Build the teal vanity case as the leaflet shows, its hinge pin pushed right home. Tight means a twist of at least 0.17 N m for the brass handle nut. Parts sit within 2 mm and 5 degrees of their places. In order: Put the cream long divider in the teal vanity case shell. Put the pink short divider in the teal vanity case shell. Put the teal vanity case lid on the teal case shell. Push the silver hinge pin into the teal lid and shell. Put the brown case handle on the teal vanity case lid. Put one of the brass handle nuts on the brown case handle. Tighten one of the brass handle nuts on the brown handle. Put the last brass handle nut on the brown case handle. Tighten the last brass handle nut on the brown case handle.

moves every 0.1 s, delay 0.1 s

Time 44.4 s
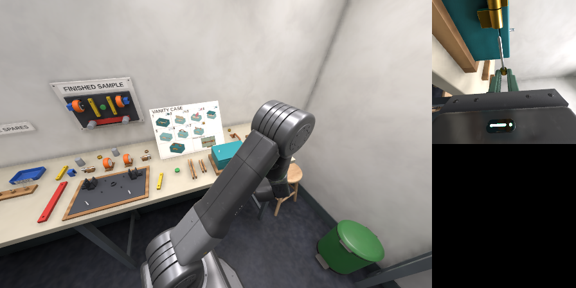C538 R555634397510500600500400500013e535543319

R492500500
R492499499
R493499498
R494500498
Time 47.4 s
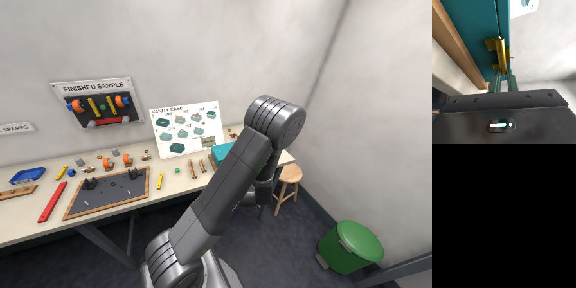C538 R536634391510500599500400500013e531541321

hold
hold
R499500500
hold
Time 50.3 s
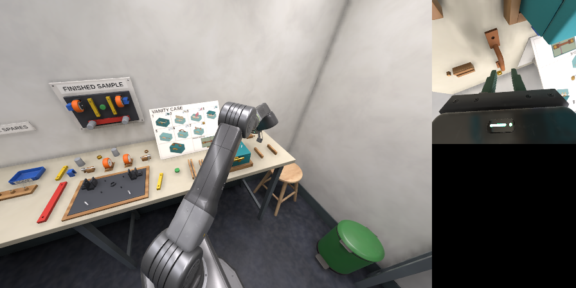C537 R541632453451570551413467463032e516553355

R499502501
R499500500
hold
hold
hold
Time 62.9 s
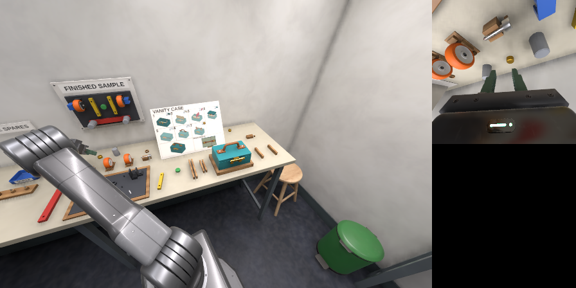C537 R323634407507582557401500511035e390558322

R498506504
R501503502
hold
hold
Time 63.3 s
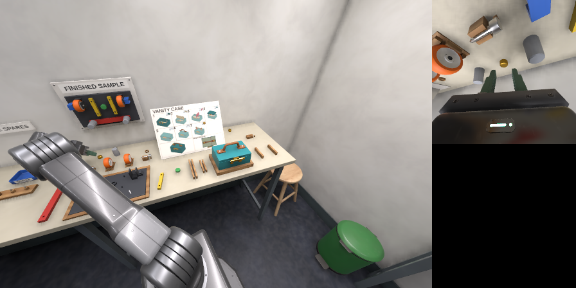C537 R320637410506582557400500510035e388562324

hold
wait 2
R503499500
hold
hold
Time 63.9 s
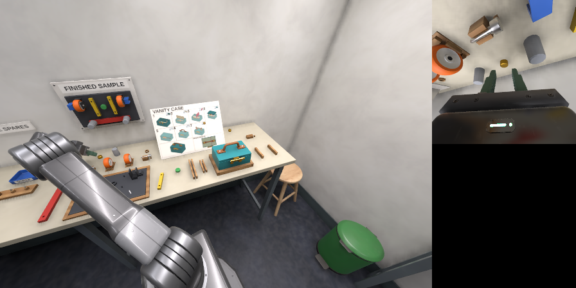C537 R321637410506582557400500510035e388562324

R501498500
hold
hold
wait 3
R502507505
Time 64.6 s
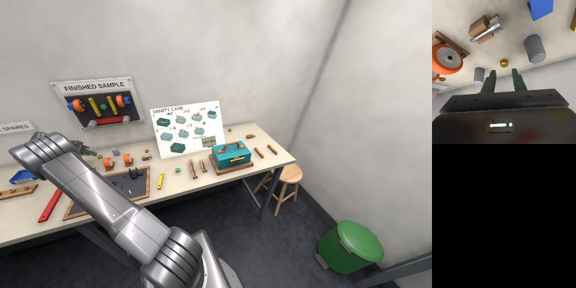C537 R321637410506582557400500510035e388562324

R502515510
R502520515
R502520515
R502517512
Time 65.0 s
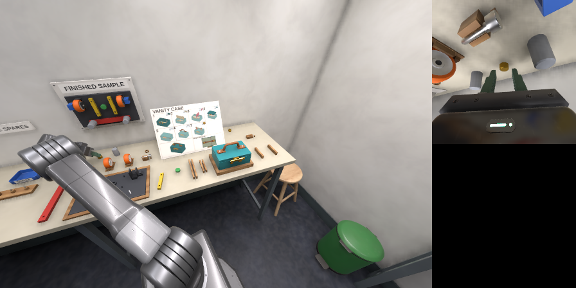C537 R321644415506582557400500510035e387567327

R502511508
R502505504
hold
hold
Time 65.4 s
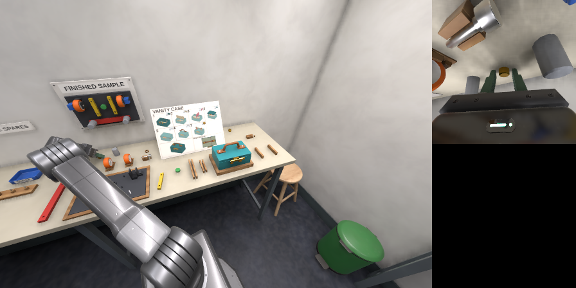C537 R322649418506582557400500510035e386571330

R501498500500500500465
hold
hold
hold
hold
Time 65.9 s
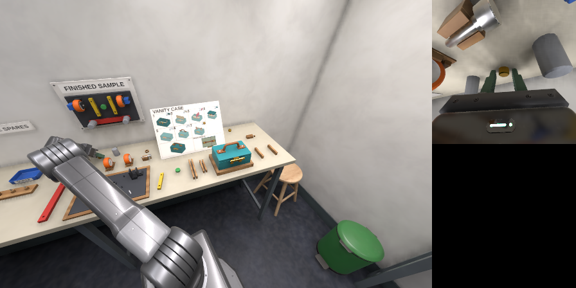C537 R321649418506582557400500510032e386571330

hold
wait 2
R502490499
R506480499500502500500
R519469498500505500500
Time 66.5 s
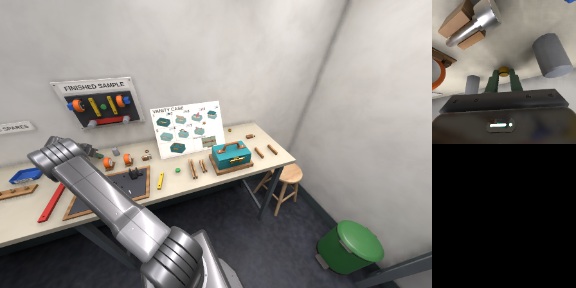C537 R322647418506582557400500510023e386571330

R533465498500508500500
R544466497500509500500
R549473496500510500500
R552478496500510500500
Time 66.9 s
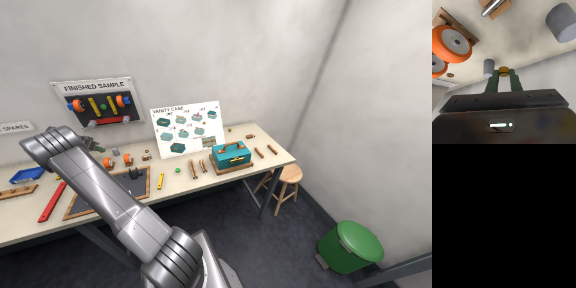C537 R334634417511582556402500520023e394557328

R554480496500510500500
R554482496500510500500
R554484496500510500500
R555487496500510500500
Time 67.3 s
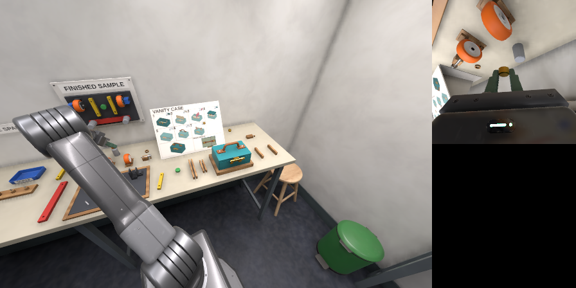C537 R356626415519582554406499534023e406542325

R555487495500510499500
R555488495499509499500
R556489496499510500500
R556490496500510500500
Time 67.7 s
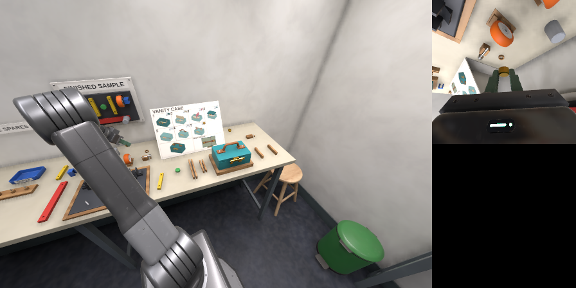C537 R376621414526582551411500545023e418531323

R556490495500510500500
R556491495500510500500
R555492495500510499500
R555493495500509499500
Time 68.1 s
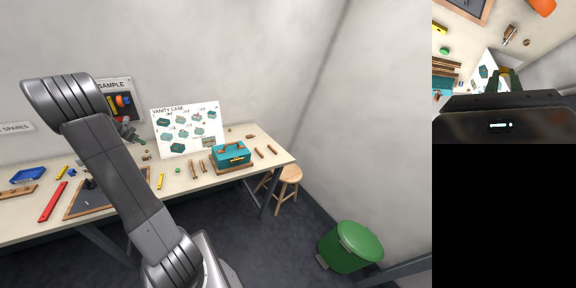C537 R403617411533582546419499559023e430524320

R555493495500509500500
R556493495500510500500
R555493495500510500500
R555494495500510500500
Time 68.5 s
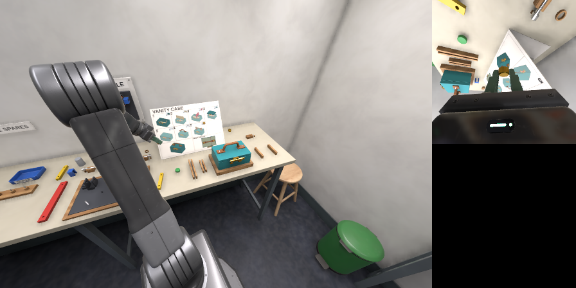C537 R423614410539582542427500568023e441518317

R555495494500510499500
R555495494500510499500
R555495494500510499500
R556496495500510500500
